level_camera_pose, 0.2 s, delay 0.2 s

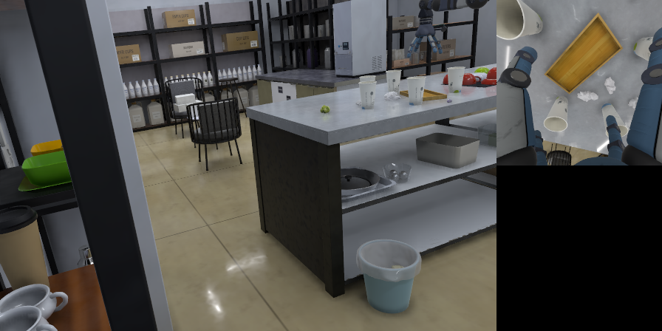R 949 165 2180, 0 100 0, -100 0 -3, 150, tips 0 -86 147, 114 0 129, 0 86 147, -114 0 129. Base. Camera 1260, -3 31 95, 99 11 0
R737541795500600500400500497150t500500500i500500500m500500500r500500500 B500500500

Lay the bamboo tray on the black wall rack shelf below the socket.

R737544795500600500400500497150
